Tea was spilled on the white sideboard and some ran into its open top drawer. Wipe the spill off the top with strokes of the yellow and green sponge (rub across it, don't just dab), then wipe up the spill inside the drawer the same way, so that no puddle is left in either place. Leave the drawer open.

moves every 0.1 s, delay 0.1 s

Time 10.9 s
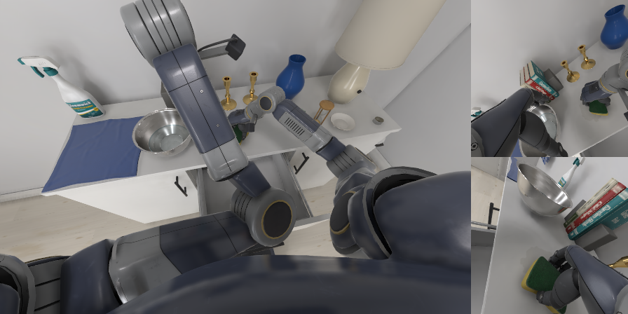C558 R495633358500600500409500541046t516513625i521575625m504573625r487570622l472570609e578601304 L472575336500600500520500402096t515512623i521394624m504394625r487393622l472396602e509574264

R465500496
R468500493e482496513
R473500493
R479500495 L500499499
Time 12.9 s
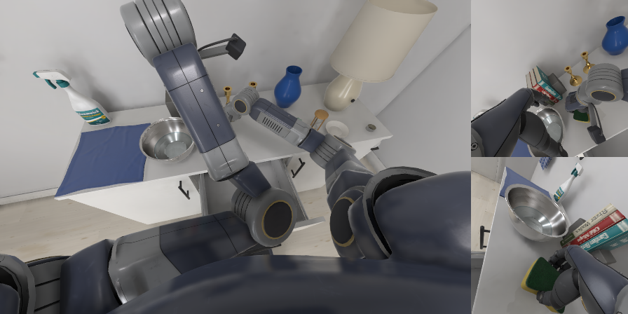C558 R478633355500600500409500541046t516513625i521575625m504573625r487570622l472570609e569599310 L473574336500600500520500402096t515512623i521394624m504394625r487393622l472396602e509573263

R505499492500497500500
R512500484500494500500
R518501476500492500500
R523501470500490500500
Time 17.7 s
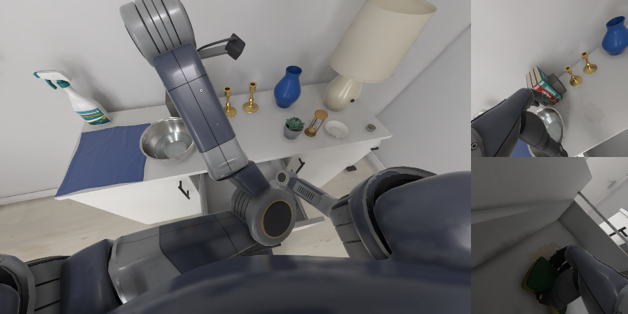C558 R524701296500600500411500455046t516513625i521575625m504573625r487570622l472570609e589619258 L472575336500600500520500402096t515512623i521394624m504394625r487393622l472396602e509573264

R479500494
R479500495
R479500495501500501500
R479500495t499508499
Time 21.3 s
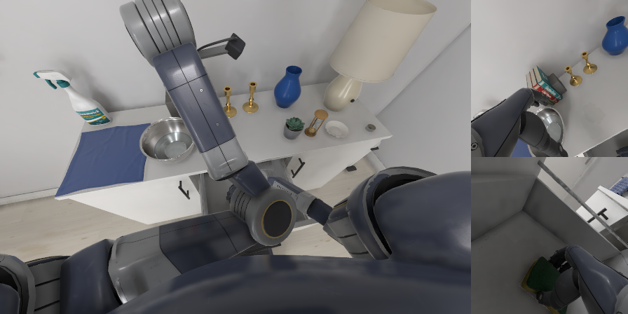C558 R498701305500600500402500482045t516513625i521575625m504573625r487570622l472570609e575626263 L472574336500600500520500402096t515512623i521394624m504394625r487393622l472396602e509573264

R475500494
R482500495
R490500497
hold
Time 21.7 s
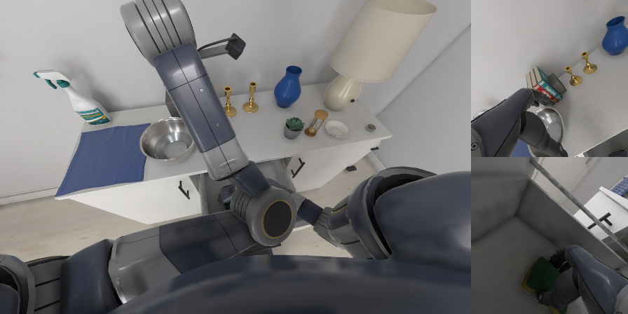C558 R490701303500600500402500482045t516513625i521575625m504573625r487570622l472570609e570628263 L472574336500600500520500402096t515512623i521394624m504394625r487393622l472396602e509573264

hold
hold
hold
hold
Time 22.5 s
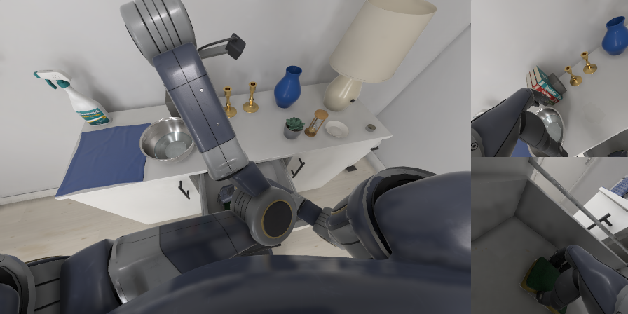C558 R490701303500600500402500482045t516513625i521575625m504573625r487570622l472570609e570628263 L472574336500600500520500402096t515512623i521394624m504394625r487393622l472396602e509573264

R503480500
R505468501
R507460501
R509453501
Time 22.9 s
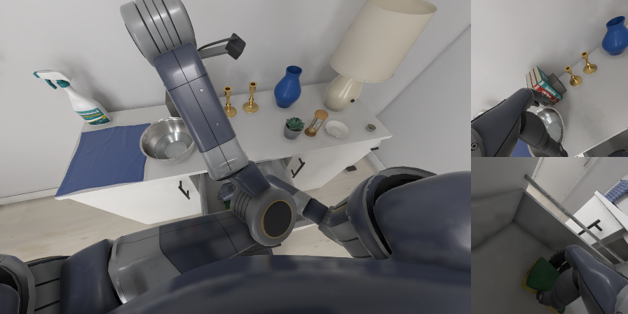C558 R492688304500600501402500482045t516513625i521575625m504573625r487570622l472570609e576626264 L472574336500600500520500402096t515512623i521394624m504394625r487393622l472396602e509573264

R511449501500501500500e514493501
R512448501500504500500
R514449501500506499500
R515449502499506499500
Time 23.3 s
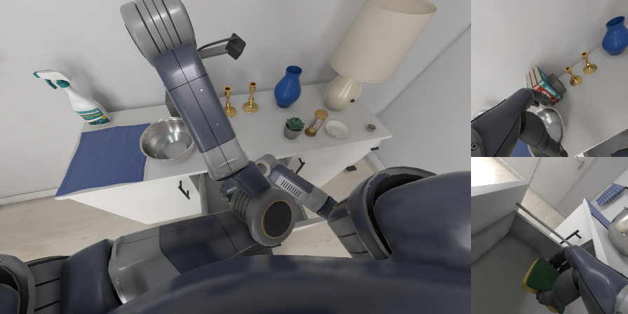C558 R497666305500600501401500487045t516513625i521575625m504573625r487570622l472570609e583622264 L472574336500600500520500402096t515512623i521394624m504394625r487393622l472396602e509573264

R516449503499506500500
R517450506500506500500
R518453512500507500500
R519460522500508500500
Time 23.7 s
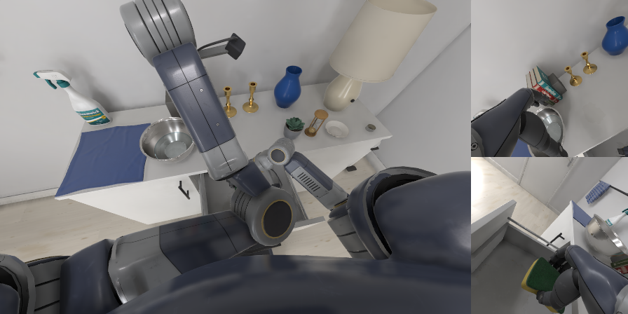C558 R505644308500600501400500497045t516513625i521575625m504573625r487570622l472570609e587619266 L472574336500600500520500402096t515512623i521394624m504394625r487393622l472396602e509573264

R520469532500510500500
R520481541499511499500
R519490547499512499500
R517496550500511500500
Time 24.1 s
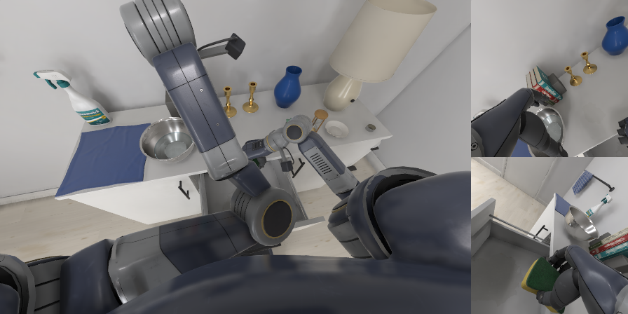C558 R514635325500600500401500513045t516513625i521575625m504573625r487570622l472570609e589614275 L472574336500600500520500402096t515512623i521394624m504394625r487393622l472396602e509573264

R517499550501511500500
R517500550501511500500
R517499548501510500500
R515499543501511500500e501487518
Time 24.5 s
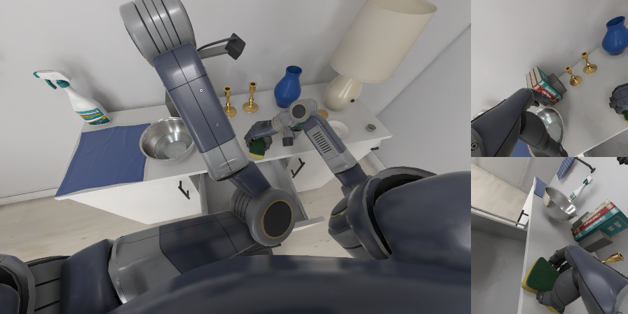C558 R522634347500600500404500529045t516513625i521575625m504573625r487570622l472570609e590610284 L472574336500600500520500402096t515512623i521394624m504394625r487393622l472396602e509573264

R513501537501511500500e501489515
R511506532501508500500
R510512529
R508516522501502499500
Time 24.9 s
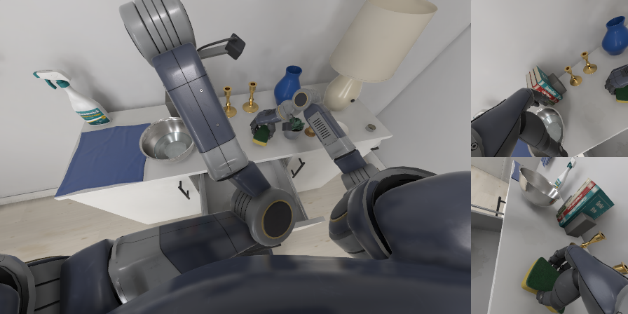C558 R528637363500600500408500540045t516513625i521575625m504573625r487570622l472570609e589606290 L472574336500600500520500402096t515512623i521394624m504394625r487393622l472396602e509573264

R505517515
R503514509
R501510505
R500505501
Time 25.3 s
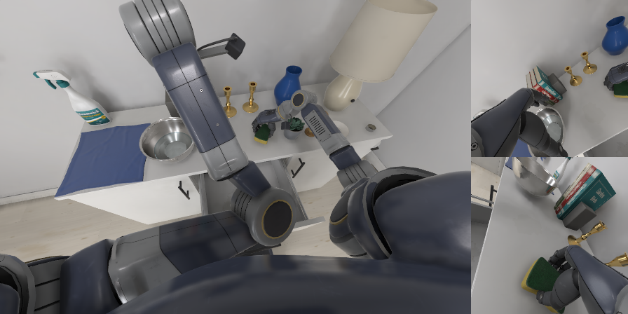C558 R530644368500600500409500541045t516513625i521575625m504573625r487570622l472570609e587606292 L472574336500600500520500402096t515512623i521394624m504394625r487393622l472396602e509573264

R500501499
R500500499
hold
hold
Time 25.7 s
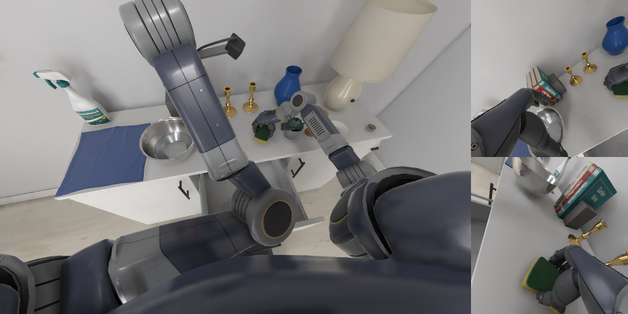C558 R530644368500600500409500541045t516513625i521575625m504573625r487570622l472570609e587607292 L472574336500600500520500402096t515512623i521394624m504394625r487393622l472396602e509573264

hold
Rt499505500i500499500m500501500r500500501l500502500
Rt499497501i500508501m500509501r500510501l500509501
Rt499488500i500517500m500518500r501516501l499523499
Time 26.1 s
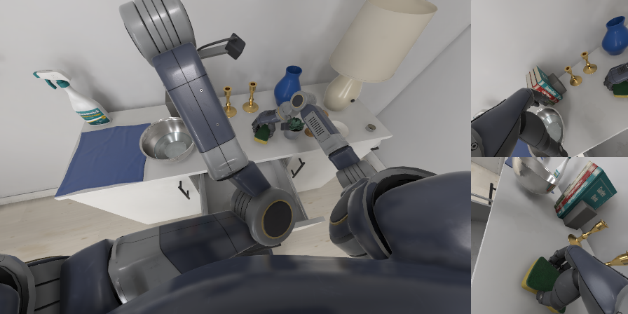C558 R530644368500600500409500541050t516511625i521577626m504576626r487573623l472573610e587607292 L472574336500600500520500402096t515512623i521394624m504394625r487393622l472396602e509573264

Rt499487499i500518499m500519499r501521499l499523497
Rt499488499i500513499m500513499r501517499l501516496
Rt500494500r500511499
Rt500499500i500501500r500504499
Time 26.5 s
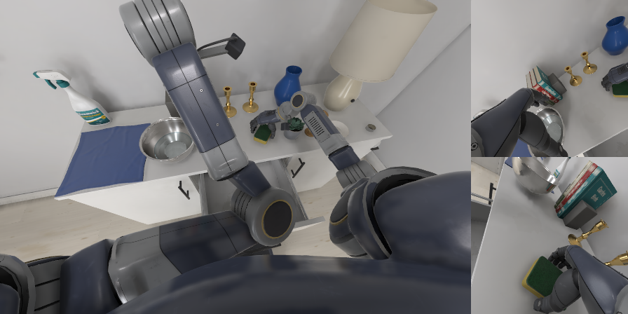C558 R530645368500600500409500541083t515497624i521596625m504595625r488595622l473596607e587607292 L472574336500600500520500402096t515512623i521394624m504394625r487393622l472396602e509573264

hold
R499495499
R499488499
R499480499
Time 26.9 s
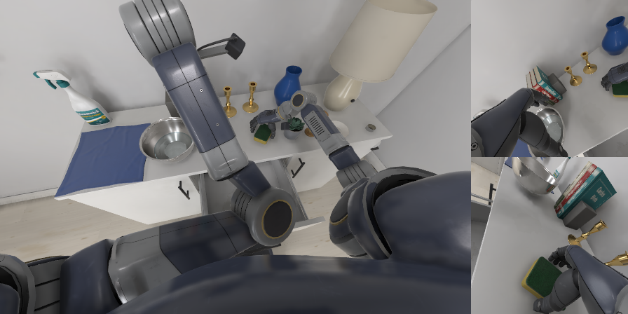C558 R530642368500600500409500541081t515498624i521595625m504595625r488596621l473597606e587606292 L472574336500600500520500402096t515512623i521394624m504394625r487393622l472396602e509573264

R500473498
R500467495e508486507
R501462493e509484507
R502461490e509486505
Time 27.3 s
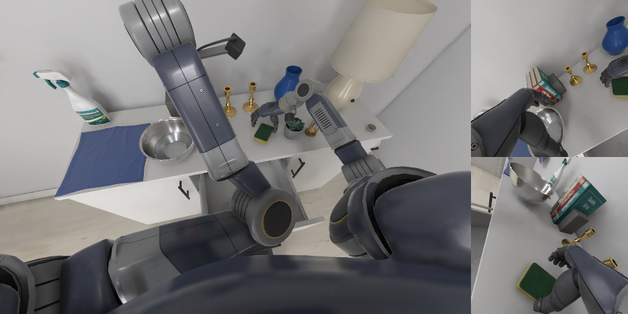C558 R530629367500600501409500541081t515498624i521595625m504595625r488596621l473597606e590601295 L472574336500600500520500402096t515512623i521394624m504394625r487393622l472396602e509573264

R502464487e508488503
R502469486e507490501
R502473486e507490501
R502478487
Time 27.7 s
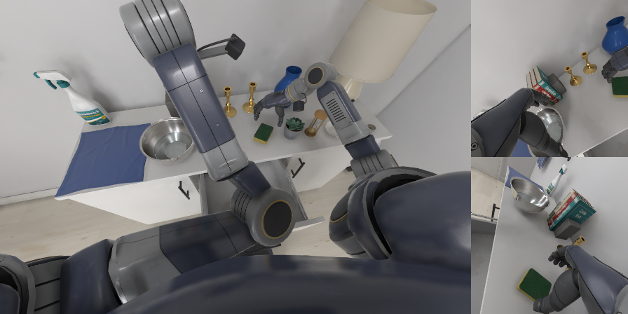C558 R531615361500600501409500541081t515498624i521595625m504595625r488596621l473597606e594596295 L472575336500600500520500402096t515512623i521394624m504394625r487393622l472396602e509573264

R501482490
R500488493
R500494496
hold
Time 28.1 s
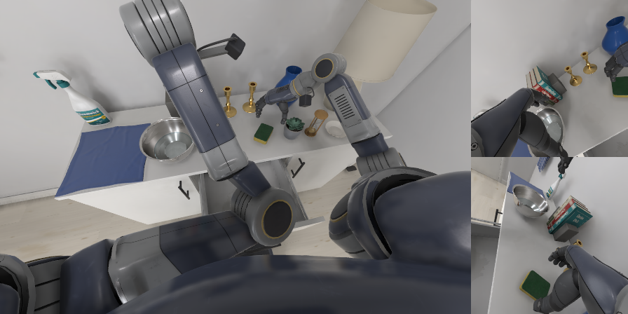C558 R532610358500600501409500541081t515498624i521595625m504595625r488596621l473597606e595594295 L472574336500600500520500402096t515512623i521394624m504394625r487393622l472396602e509573264

hold
hold
hold
hold
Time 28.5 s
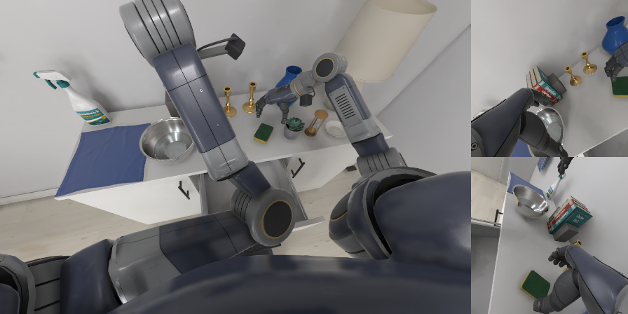C558 R532610358500600500409500541081t515498624i521595625m504595625r488596621l473597606e595594295 L472574336500600500520500402096t515512623i521394624m504394625r487393622l472396602e509573264

hold
R498500498
hold
R499499499
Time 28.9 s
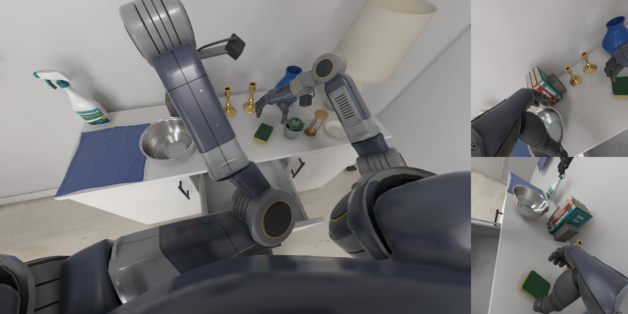C558 R532610358500600500409500541081t515498624i521595625m504595625r488596621l473597606e595595295 L472575336500600500520500402096t515512623i521394624m504394625r487393622l472396602e509573264

hold
hold
hold
hold
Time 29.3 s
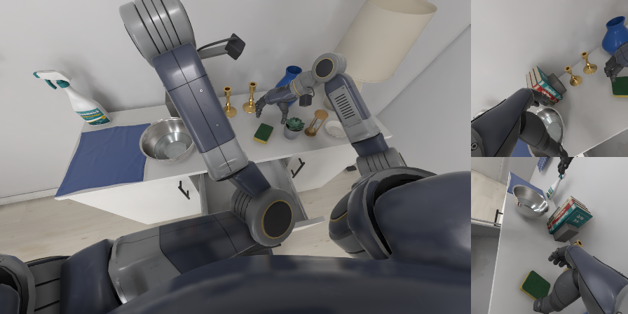C558 R532610358500600500409500541081t515498624i521595625m504595625r488596621l473597606e595594295 L472575336500600500520500402096t515512623i521394624m504394625r487393622l472396602e509573264

hold
hold
hold
hold
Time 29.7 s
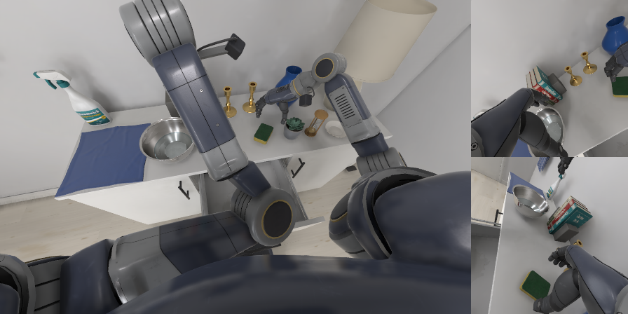C558 R532610358500600500409500541081t515498624i521595625m504595625r488596621l473597606e595594295 L472575336500600500520500402096t515512623i521394624m504394625r487393622l472396602e509573264

hold
hold
hold
hold
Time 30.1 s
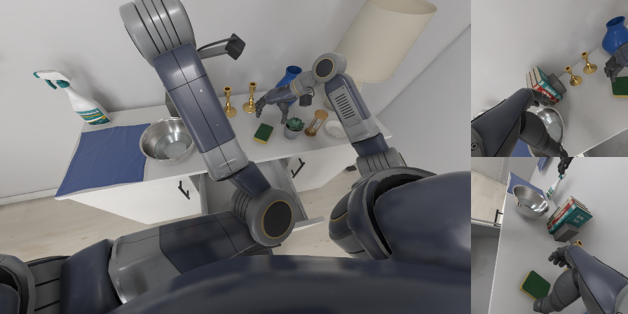C558 R532610358500600500409500541081t515498624i521595625m504595625r488596621l473597606e595594295 L472575336500600500520500402096t515512623i521394624m504394625r487393622l472396602e509573264

hold
hold
hold
hold
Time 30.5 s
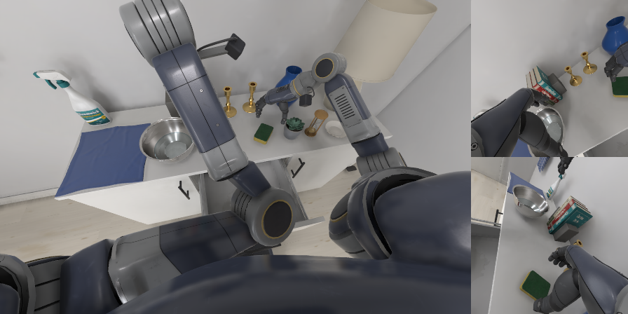C558 R532610358500600500409500541081t515498624i521595625m504595625r488596621l473597606e595594295 L472575336500600500520500402096t515512623i521394624m504394625r487393622l472396602e509573264

done
